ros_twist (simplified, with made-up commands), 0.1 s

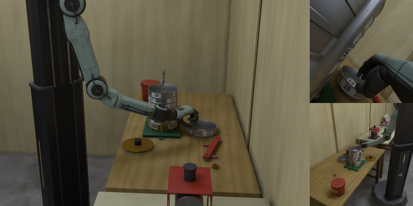R 281 572 74, 5 56 -82, 7 82 57, 20, tips 19 37 148, 31 75 150, 8 76 149, -13 48 80. Base. Camera 1756 -973 985, -71 61 -35, 66 76 0

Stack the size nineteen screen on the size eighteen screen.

twist: {linear: {x: -0.005, y: -0.006, z: -0.091}, angular: {x: 0.00, y: 0.00, z: 0.00}}
gripper: {position: 0.020}
thumb: {thumb_x: 0.000, thumb_y: 0.000, thumb_z: 0.000}
index: {index_x: 0.000, index_y: 0.000, index_z: 0.000}
middle: {middle_x: 0.000, middle_y: 0.000, middle_z: 0.000}
ring: {ring_x: 0.000, ring_y: 0.000, ring_z: 0.000}
cmd_vel: {linear: {x: 0.000, y: 0.000}, angular: {z: 0.00}}
